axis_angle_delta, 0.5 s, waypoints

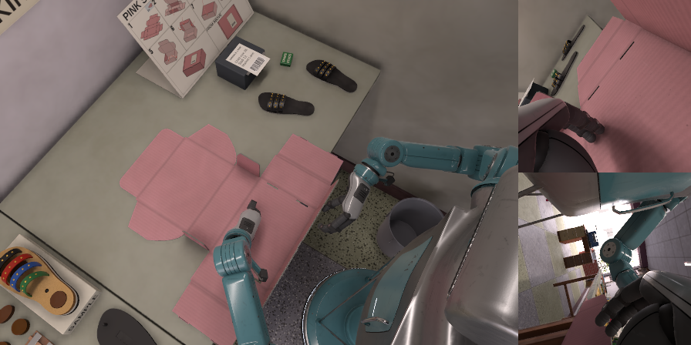R 325 -93 875, 44 52 -73, -32 86 41, 48, tips 11 11 125, 21 74 125, 4 73 125. L 500 27 813, 24 1 -97, -16 99 -3, 96, tips 15 14 122, 21 -107 124, 4 -107 125. Base. Camera 318 219 1818, 22 -32 -92, -85 -53 -1

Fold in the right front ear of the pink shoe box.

right position: -0.3 -4.4 0.0; rotation: 0.50 0.85 -0.15 21.9; gripper: 4.0; thumb: 0.4 0.8 -0.1; index: 0.0 0.0 -0.1; middle: 0.1 0.0 0.0
left position: -0.1 0.2 -2.2; rotation: 0.39 0.90 0.20 1.3; gripper: 9.1; thumb: 0.6 -1.9 0.4; index: 0.1 0.4 0.1; middle: 0.1 0.6 0.1
